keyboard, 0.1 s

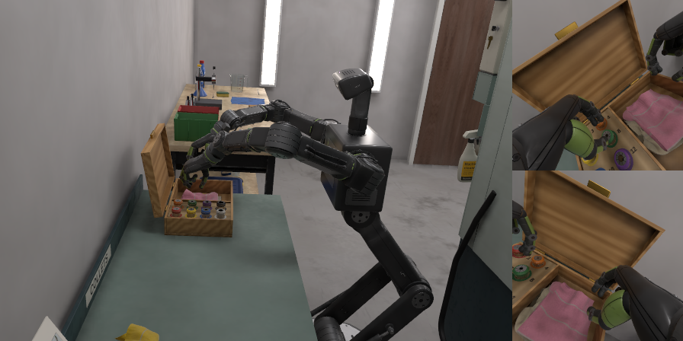R -185 640 1735, -5 97 -23, -99 -7 -7, 26, tips 15 26 124, 24 67 125, 6 67 125, -10 40 66, -22 39 59. L -177 641 1541, -1 98 19, 99 4 -16, 26, tips 15 -26 124, 24 -67 125, 6 -67 125, -10 -40 66, -22 -39 59. Base. Camera 792, 2 35 94, 100 -7 0

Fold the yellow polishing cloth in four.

R> d2 r2 w1 x1 L> d1 r2 s2
